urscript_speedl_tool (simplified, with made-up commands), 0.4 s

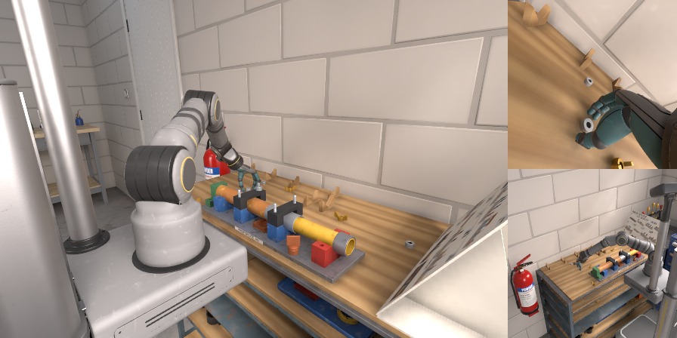R -35 386 1040, 0 100 0, 92 0 40, 35, tips 12 16 105, 18 63 105, 3 63 105. Base. Camera 411, -1 28 96, 100 4 0

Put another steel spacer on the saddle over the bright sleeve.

speedl(in_tool([0.000, 0.000, 0.000, 0.00, 0.00, 0.00]), a=5)
rq_move(180)
set_thumb([0.000, 0.015, 0.000])
set_index([0.000, -0.009, 0.000])
set_middle([0.000, -0.016, 0.000])
set_base([0.000, 0.000, 0.000])
